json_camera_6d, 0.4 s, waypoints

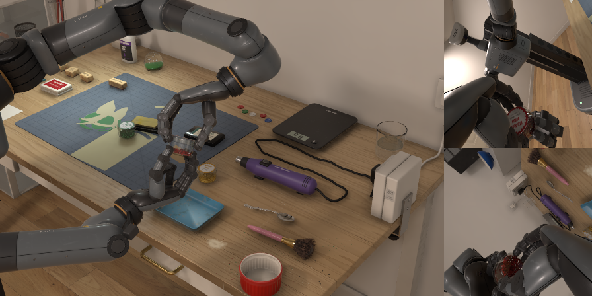R -89 14 1272, 32 -95 -7, 74 20 65, 42, tips 27 16 124, 26 76 125, 6 72 124, -14 43 56. L -77 -18 1271, -27 96 9, 96 27 -3, 47, tips 10 -15 123, 26 -77 125, 6 -80 125, -15 -72 121. Camera 1710, -3 -85 -53
{"right": {"position": [-0.089, 0.014, 1.272], "rotation": [0.599, 0.254, -0.759, 0.736, 0.199, 0.648], "gripper": 0.042, "thumb": [0.027, 0.016, 0.124], "index": [0.026, 0.076, 0.125], "middle": [0.006, 0.072, 0.124], "ring": [-0.014, 0.043, 0.056]}, "left": {"position": [-0.077, -0.018, 1.271], "rotation": [0.053, -0.075, 0.996, 0.962, 0.272, -0.030], "gripper": 0.047, "thumb": [0.010, -0.015, 0.123], "index": [0.026, -0.077, 0.125], "middle": [0.006, -0.080, 0.125], "ring": [-0.015, -0.072, 0.121]}}

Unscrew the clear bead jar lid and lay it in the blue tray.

{"right": {"position": [-0.087, 0.015, 1.271], "rotation": [0.582, 0.252, -0.773, 0.748, 0.206, 0.631], "gripper": 0.026, "thumb": [0.022, 0.063, 0.107], "index": [0.024, 0.050, 0.118], "middle": [0.006, 0.051, 0.116], "ring": [-0.013, 0.043, 0.056]}, "left": {"position": [-0.080, -0.020, 1.272], "rotation": [-0.254, -0.161, 0.954, 0.922, 0.256, 0.289], "gripper": 0.032, "thumb": [0.027, -0.059, 0.109], "index": [0.024, -0.054, 0.119], "middle": [0.006, -0.063, 0.121], "ring": [-0.015, -0.071, 0.121]}}
